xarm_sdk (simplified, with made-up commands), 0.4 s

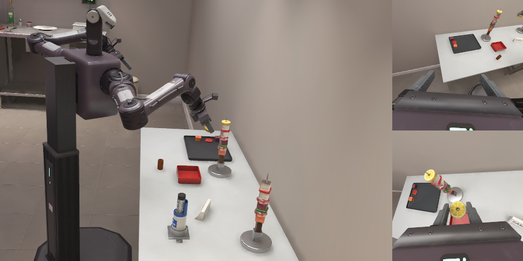R 401 -443 293, 61 -1 -80, -33 -91 -24, 41. L 397 309 374, 47 -57 -67, -78 -63 0, 110. Base. Camera -775 -1714 950, 61 70 -37, 78 -62 10
right.set_servo_cartesian([400.7, -442.9, 293.3, -163.1, -33.8, -29.4])
right.set_gripper_position(318)
left.set_servo_cartesian([397.0, 308.7, 374.0, -179.8, -47.9, -51.0])
left.set_gripper_position(850)
base.move(0.0, 0.0, 0.0)

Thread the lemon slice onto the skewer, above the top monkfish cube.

right.set_servo_cartesian([354.2, -537.0, 308.7, -166.5, -35.0, -34.0])
right.set_gripper_position(306)
left.set_servo_cartesian([397.0, 308.5, 374.1, -179.7, -47.9, -51.0])
